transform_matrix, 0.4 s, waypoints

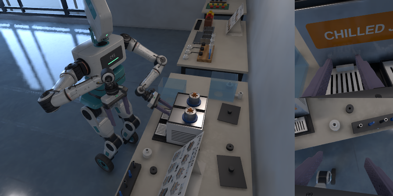R 434 -297 1025, 14 -1 -99, -10 -99 0, 100. L 521 98 794, 82 23 -53, 27 -96 0, 55. Base. Camera 1040 -854 1809, -46 62 -63, 83 56 -6
right matrix: 0.985 -0.104 0.138 0.434 -0.103 -0.995 -0.015 -0.297 0.139 0.000 -0.990 1.025; gripper: 0.100
left matrix: 0.514 0.267 0.815 0.521 0.144 -0.964 0.226 0.098 0.846 0.001 -0.534 0.794; gripper: 0.055
base: 0.000 0.000 0.000

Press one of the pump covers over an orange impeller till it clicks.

right matrix: 0.985 -0.162 0.056 0.510 -0.162 -0.987 -0.008 -0.265 0.057 -0.001 -0.998 0.909; gripper: 0.082
left matrix: 0.513 0.268 0.815 0.521 0.144 -0.963 0.227 0.098 0.846 0.001 -0.533 0.925
